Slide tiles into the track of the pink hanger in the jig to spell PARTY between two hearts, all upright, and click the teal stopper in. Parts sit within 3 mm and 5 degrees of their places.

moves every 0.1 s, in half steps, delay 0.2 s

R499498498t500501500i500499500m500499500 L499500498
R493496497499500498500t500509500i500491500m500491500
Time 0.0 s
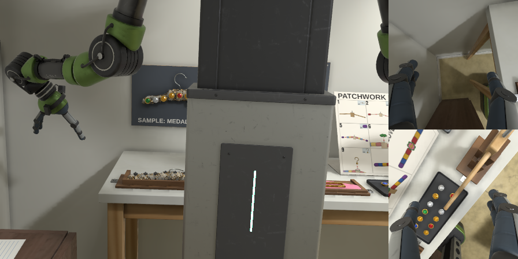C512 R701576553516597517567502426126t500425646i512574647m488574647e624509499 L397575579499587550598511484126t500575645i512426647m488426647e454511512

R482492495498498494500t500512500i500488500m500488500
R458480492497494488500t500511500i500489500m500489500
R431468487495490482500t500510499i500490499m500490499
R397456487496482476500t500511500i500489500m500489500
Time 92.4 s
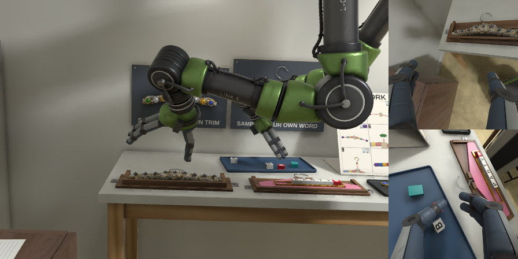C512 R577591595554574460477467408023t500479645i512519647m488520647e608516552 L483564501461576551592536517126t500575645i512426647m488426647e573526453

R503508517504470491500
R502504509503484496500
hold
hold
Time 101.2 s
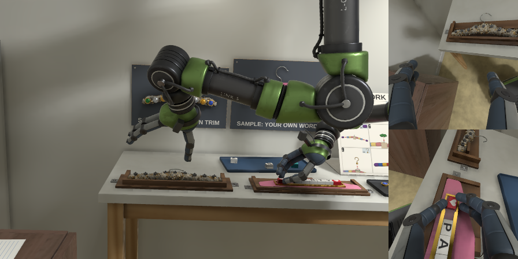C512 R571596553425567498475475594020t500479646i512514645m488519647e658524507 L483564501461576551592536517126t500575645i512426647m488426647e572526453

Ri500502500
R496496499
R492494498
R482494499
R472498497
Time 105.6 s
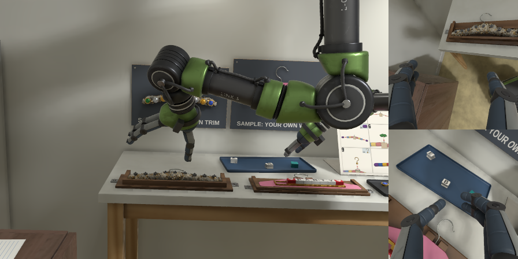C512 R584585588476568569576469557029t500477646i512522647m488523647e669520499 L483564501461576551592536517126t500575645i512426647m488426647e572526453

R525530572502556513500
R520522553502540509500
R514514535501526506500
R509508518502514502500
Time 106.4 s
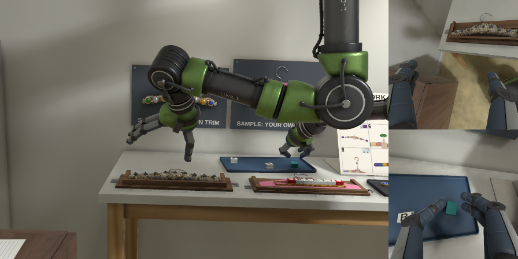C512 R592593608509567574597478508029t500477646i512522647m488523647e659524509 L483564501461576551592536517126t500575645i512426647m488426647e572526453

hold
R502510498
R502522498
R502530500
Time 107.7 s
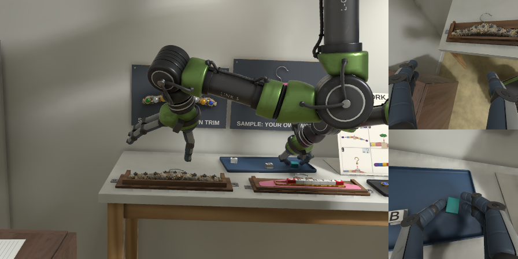C512 R592600608509567574597477508029t500477646i512522647m488523647e658525510 L483564501461576551592536517126t500575645i512426647m488426647e572526453

Rt500502499i500499499m500498499
Rt500505498i500497499m500496498
Rt500507498i500496499m500494498
Rt500506498
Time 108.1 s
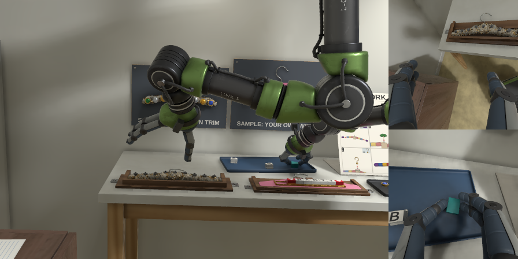C512 R592600609509567574597477508020t500481646i512518646m488518647e658525510 L483564501461576551592536517126t500575645i512426647m488426647e572526453

hold
Rm500492498
Ri500499500
hold
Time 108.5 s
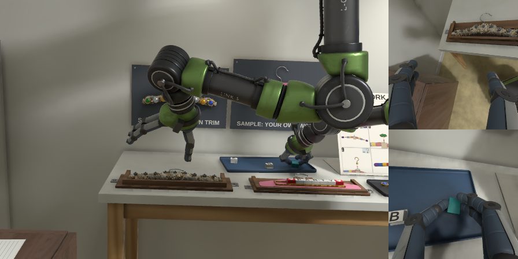C512 R592600609509567574597477508016t500484645i512514645m488519647e658525510 L483564501461576551592536517126t500575645i512426647m488426647e572526453

hold
R500490498
R500480498500498500500
R498466491498494500500
R494458480498486498500
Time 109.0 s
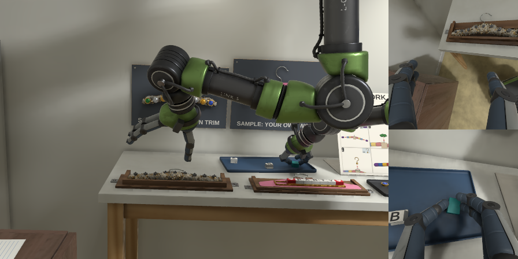C512 R592599608509567574597477508016t500484645i512513645m488519647e658525510 L483564501461576551592536517126t500575645i512426647m488426647e572526453

R485452462495472495500
R477450442494458491500
R466450424492442490500
R461452409490430490500
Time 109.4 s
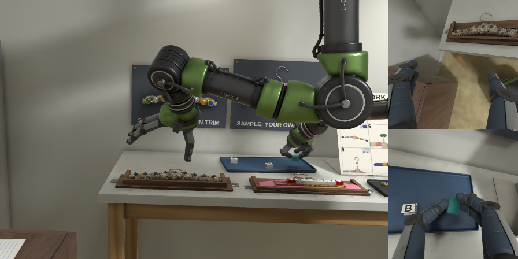C512 R590592605503568573595476519016t500484645i512513645m488519647e661524507 L483564501461576551592536517126t500575645i512426647m488426647e572526453

R458460402487420491500
R458468400487416495500
R460482403484416497500
R461494405484416499500
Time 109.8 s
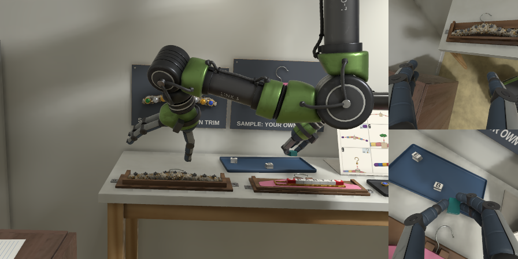C512 R583585589479573565578472557016t500484645i512513645m488519647e666521502 L483564501461576551592536517126t500575645i512426647m488426647e572526453

R463508407482418500500
R467518410479418502500
R468526414477418502500
R471528419477420502500
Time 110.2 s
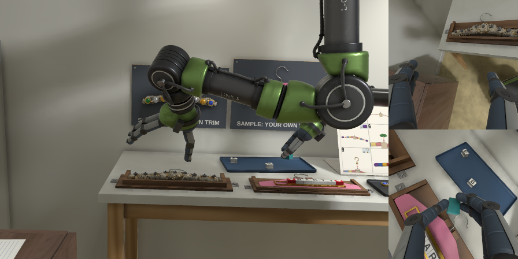C512 R576584572453578541541479589016t500484645i512513645m488519647e666521501 L483564501461576551592536517126t500575645i512426647m488426647e572526453

R475528428477428502500
R479526439480438500500
R486520457485454501500
R492512470490468500500
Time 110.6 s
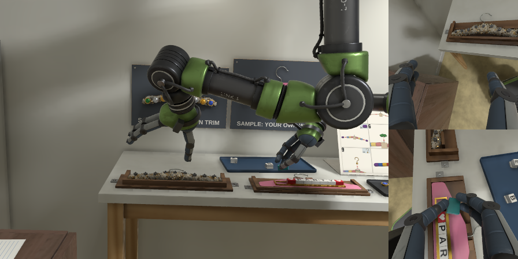C512 R570589558441580506498491600016t500484645i512513645m488519647e660524508 L483564501461576551592536517126t500575645i512426647m488426647e572526453

R497506483
hold
hold
hold
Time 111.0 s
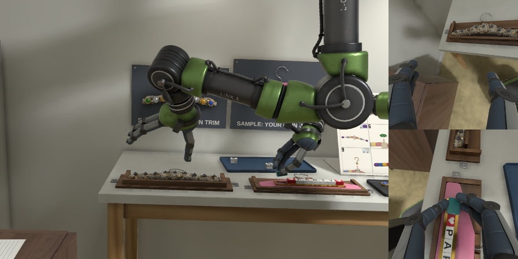C512 R569591553441580491480496598016t500484645i512513645m488519647e655525513 L483564501461576551592536517126t500575645i512426647m488426647e572526453

hold
R500508498500498500500
R500516498t500504500m500491497
R502518498
R504514499
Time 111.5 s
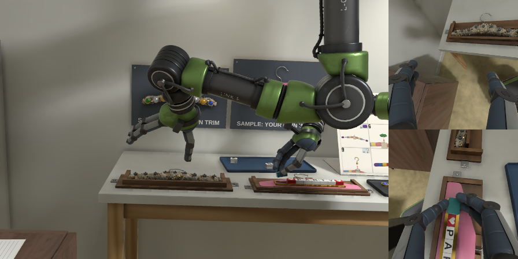C512 R569592552441580490479497598016t500484645i512513645m488519647e655525514 L483564501461576551592536517126t500575645i512426647m488426647e572526453

R504512499
R502512500m500493498
R498508502502500500500t500503499i500501500m500494498
R495504503504500501500t500502499m500495499
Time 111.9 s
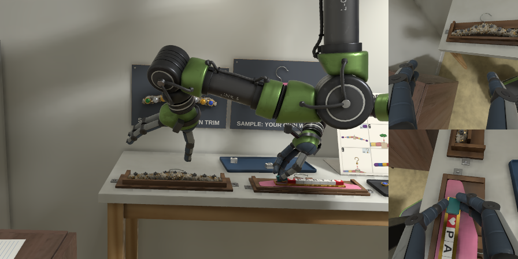C512 R569595552441580490479497598016t500483646i512513645m488518647e654526514 L483564501461576551592536517126t500575645i512426647m488426647e572526453

R496502501512500500500i500502501
R498502498520500500500t500502499m500496499
R499504494526500503500t500504498i500500501m500494498
R502504492527500509500t500506498i500498499m500494498
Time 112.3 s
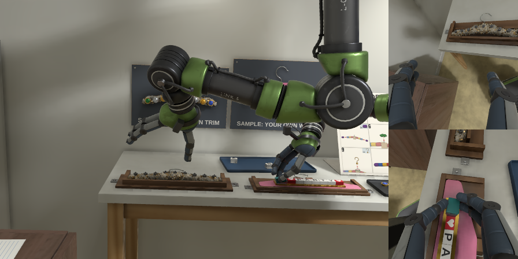C512 R568596553441581493478493597017t500482646i512515646m488518647e654526515 L483564501461576551592536517126t500575645i512426647m488426647e572526453

R503506493523502517500t500507498m500493498
R507506495516502521500i500498499
R509506498509502528500
R508506500503500529500t500504499m500494498
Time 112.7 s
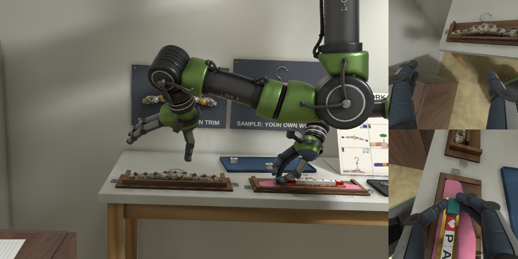C512 R568596552436577505480478595016t500483645i512513645m488518647e660524511 L483564501461576551592536517126t500575645i512426647m488426647e572526453

R506504499500500520500t500501499m500498499
R504502499500500510500t500499500i500501500m500501500
Rt500498500i500503500m500502500
Rt500497500i500505500m500503500
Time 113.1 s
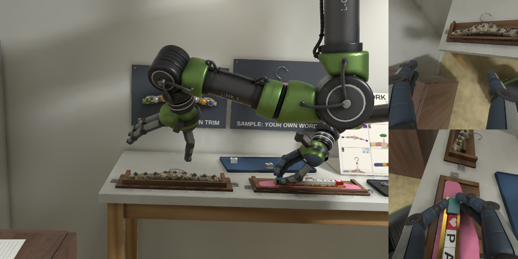C512 R569597551426567506484473595016t500483645i512513645m488519647e662523506 L483564501461576551592536517126t500575645i512426647m488426647e572526453

Rt500495500i500506500m500504500
hold
Ri500504501
Ri500503501m500500499
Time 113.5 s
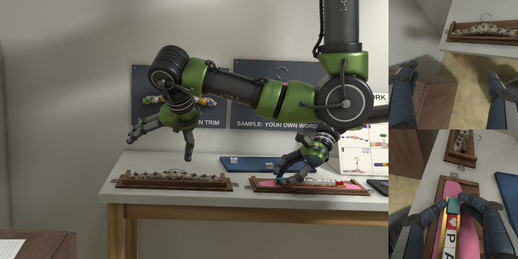C512 R569597552426567506484473595024t500479645i512518645m488522647e662523506 L483564501461576551592536517126t500575645i512426647m488426647e572526453

R500500500i500503501
hold
Rt500499500
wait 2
R502494498
R502488498
R505482497
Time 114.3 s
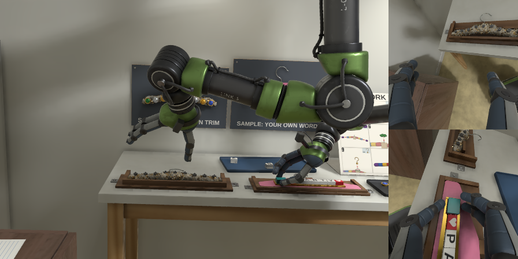C512 R569597552426567506484473595029t500476645i512522646m488523646e662523506 L483564501461576551592536517126t500575645i512426647m488426647e572526453

R505478493
R505482483
R503486472
R502496470
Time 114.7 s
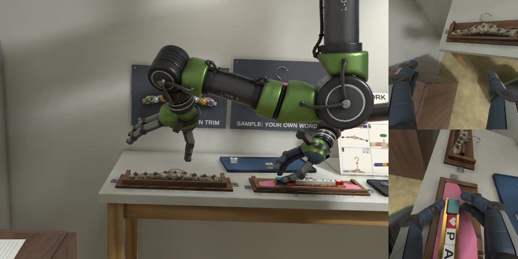C512 R570594551426567507484473595029t500476645i512522646m488523646e663523505 L483564501461576551592536517126t500575645i512426647m488426647e572526453

R501504476
R501510484
R500514492
R498514498
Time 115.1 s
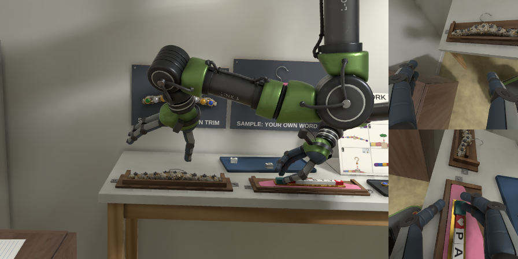C512 R570594547426567507484473595029t500476645i512522646m488523646e666521504 L483564501461576551592536517126t500575645i512426647m488426647e572526453

R498514500
R500518500m500500501
R500520498
hold
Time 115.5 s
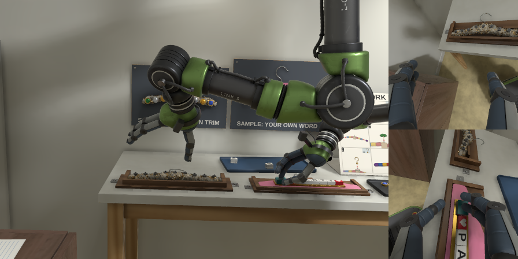C512 R570595546425566507484472595029t500476645i512522646m488523645e667521504 L483564501461576551592536517126t500575645i512426647m488426647e572526453

hold
Rm500499502
hold
Rm500499503
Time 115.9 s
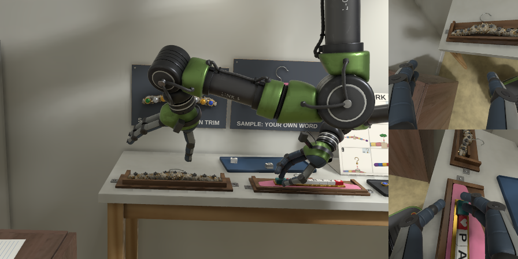C512 R570595546425566508484471594029t500476645i512522646m488523645e667521504 L483564501461576551592536517126t500575645i512426647m488426647e572526453

hold
R500510500
R500500500m500499503
R500490500t500491500i500510500m500510502
R500478502t500485500i500516500m500519501
R502460502m500520500
R506444499m500510499
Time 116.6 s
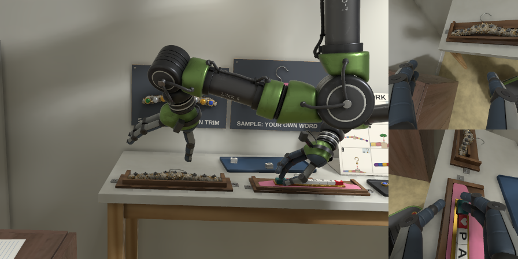C512 R570595546426566507484472595032t500475645i512523646m488524648e667521504 L483564501461576551592536517126t500575645i512426647m488426647e572526453

R511432496i500504500m500501498
R518426493
R524424492
R528426491
